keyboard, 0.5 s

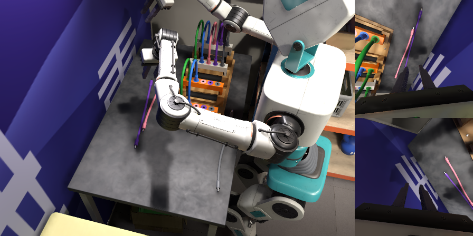R -138 812 1266, -51 84 18, 43 43 -79, 36. L -110 892 969, -30 90 30, -93 -20 -31, 36. Base. Camera 1120, 0 77 64, 100 0 0

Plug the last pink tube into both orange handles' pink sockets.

R> d2 f40 s10 i5 q6 l9 L> a8 f29 s13 k7 e5 l2
